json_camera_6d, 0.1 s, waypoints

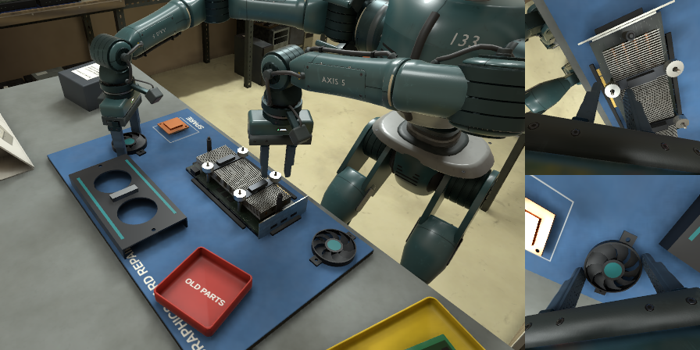R -306 -79 901, -5 78 63, -8 62 -78, 84. L 26 -10 760, -5 78 63, -99 2 -10, 34. Base. Camera 544, 5 -78 -63
{"right": {"position": [-0.306, -0.079, 0.901], "rotation": [0.996, 0.088, -0.036, -0.083, 0.622, -0.778], "gripper": 0.084}, "left": {"position": [0.026, -0.010, 0.760], "rotation": [0.094, 0.628, -0.772, -0.994, 0.023, -0.103], "gripper": 0.034}, "base": [0.000, 0.000, 0.000]}

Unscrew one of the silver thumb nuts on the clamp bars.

{"right": {"position": [-0.306, -0.077, 0.902], "rotation": [0.996, 0.082, -0.041, -0.083, 0.621, -0.780], "gripper": 0.084}, "left": {"position": [0.026, -0.010, 0.760], "rotation": [-0.211, 0.605, -0.768, -0.976, -0.168, 0.135], "gripper": 0.034}, "base": [0.000, 0.000, 0.000]}
